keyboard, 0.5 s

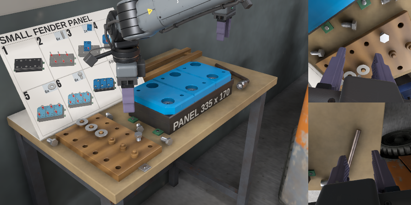R 258 399 1245, 0 100 0, 54 0 84, 40. L -73 424 768, 0 100 0, 9 0 -100, 45. Base. Camera 511, -1 48 88, 100 1 0

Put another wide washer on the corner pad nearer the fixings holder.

L> a62 f41 s28 e16
